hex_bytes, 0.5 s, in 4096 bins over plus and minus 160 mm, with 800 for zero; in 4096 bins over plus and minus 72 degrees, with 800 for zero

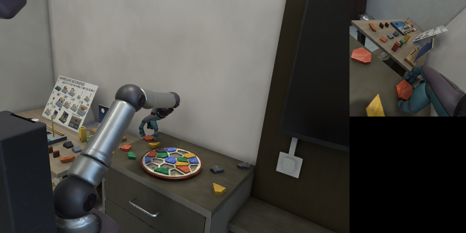R -96 527 1214, 0 100 0, -85 0 53, 59, tips 15 10 124, 24 84 125, 7 84 125, -10 40 66, -21 39 60. Base. Camera 548, 2 32 95, 100 -6 0

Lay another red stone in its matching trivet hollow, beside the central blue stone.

8038008058008008008DA7F88688008007A48008067B7800800800800800800800800800800
